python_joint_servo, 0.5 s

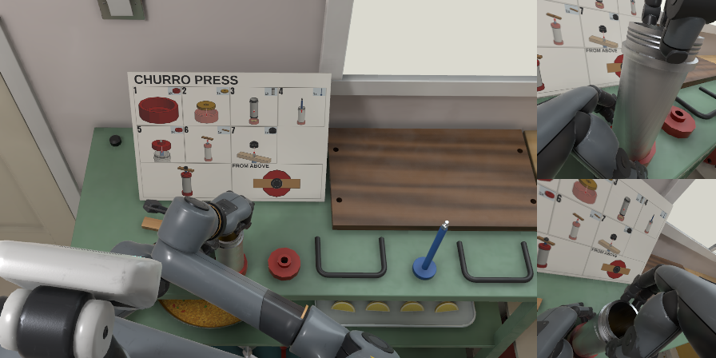R joints 34 13 -67 103 -1 -104 92, 471 55 166, 0 -1 -100, 95 -32 0, 53, tips 18 11 124, 27 81 125, 6 80 125, -13 42 57. L joints -11 21 -30 102 34 -27 35, 468 63 25, 4 -72 -69, -100 -5 0, 63, tips 17 -8 124, 27 -86 124, 6 -88 125, -14 -43 56. Torso joints 779. Base. Camera -59 -193 1223, 52 17 -84, 31 -95 0
right.servo_j([0.589, 0.235, -1.177, 1.804, -0.024, -1.812, 1.600])
right.gripper.move(0.053)
right.move_thumb(0.018, 0.011, 0.124)
right.move_index(0.027, 0.081, 0.125)
right.move_middle(0.006, 0.080, 0.125)
right.move_ring(-0.013, 0.042, 0.057)
left.servo_j([-0.186, 0.373, -0.531, 1.772, 0.588, -0.472, 0.614])
left.gripper.move(0.063)
left.move_thumb(0.017, -0.008, 0.124)
left.move_index(0.027, -0.086, 0.124)
left.move_middle(0.006, -0.088, 0.125)
left.move_ring(-0.014, -0.043, 0.056)
torso.move(0.779)
base.move(0.000, 0.000, 0.000)

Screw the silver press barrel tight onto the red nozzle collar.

right.servo_j([0.638, 0.546, -1.199, 1.999, 0.234, -1.284, 1.032])
right.gripper.move(0.069)
right.move_thumb(0.018, 0.004, 0.124)
right.move_index(0.028, 0.089, 0.125)
right.move_middle(0.006, 0.089, 0.125)
right.move_ring(-0.013, 0.040, 0.062)
left.servo_j([-0.181, 0.373, -0.531, 1.765, 0.590, -0.482, 0.618])
left.gripper.move(0.048)
left.move_thumb(0.020, -0.032, 0.121)
left.move_index(0.027, -0.075, 0.124)
left.move_middle(0.005, -0.075, 0.123)
left.move_ring(-0.013, -0.043, 0.056)
torso.move(0.780)
